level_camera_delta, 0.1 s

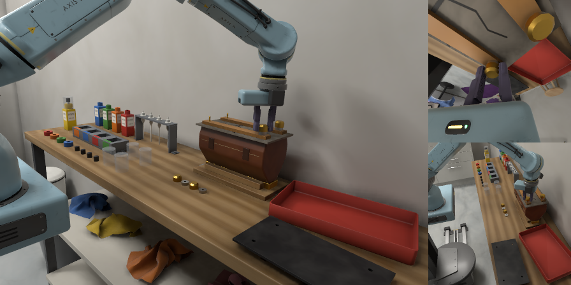R 142 165 728, 0 100 1, 98 0 19, 24. Base. Camera 350, 1 28 96, 100 -5 0

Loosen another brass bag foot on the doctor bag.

R497499505500442500476 B500500500
